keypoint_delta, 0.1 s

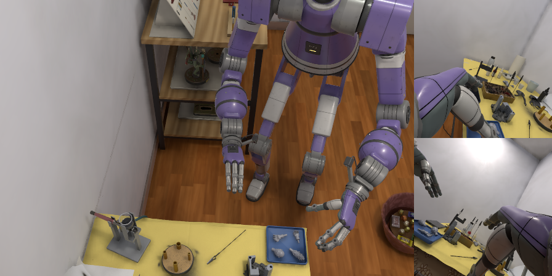R 90 1083 716, -2 60 -80, -1 -80 -60, 96, tips 15 -12 123, 21 106 124, 4 106 125, -13 107 122. L 297 1032 558, -83 55 -12, -6 12 99, 96, tips 15 12 123, 21 -106 124, 4 -106 125, -13 -107 122. Base. Camera 1827, 0 76 65, 100 0 0

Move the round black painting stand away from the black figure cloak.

R499501500500499499500499499t500500500 L499500500i500500500m500500500 B530471482
